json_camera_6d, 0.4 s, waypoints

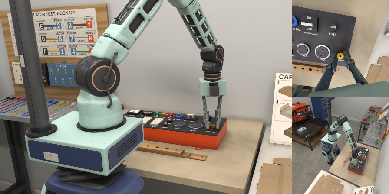R 265 105 1247, 6 96 28, 100 -5 -4, 24. Base. Camera 560, -6 -96 -28
{"arm": {"position": [0.265, 0.105, 1.247], "rotation": [0.020, -0.286, 0.958, 0.998, -0.053, -0.036], "gripper": 0.024}, "base": [0.000, 0.000, 0.000]}

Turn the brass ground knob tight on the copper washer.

{"arm": {"position": [0.265, 0.104, 1.248], "rotation": [0.810, -0.215, 0.546, 0.583, 0.197, -0.788], "gripper": 0.015}, "base": [0.000, 0.000, 0.000]}
